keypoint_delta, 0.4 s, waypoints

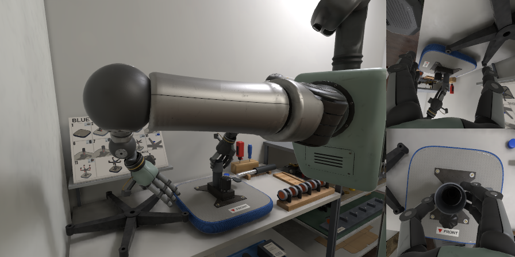R 119 356 1000, -29 89 35, 79 1 61, 50, tips 0 -34 145, 23 27 146, 0 34 147, -23 29 146. L -132 345 691, 33 84 43, -80 0 60, 126, tips 0 76 145, 23 -74 147, 0 -74 147, -23 -74 147. Base. Camera 568, 0 17 99, 100 2 0

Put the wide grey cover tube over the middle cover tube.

R499508499513500510489499492t500507499i500499500m500492499r500496500 L500500500 B500500500
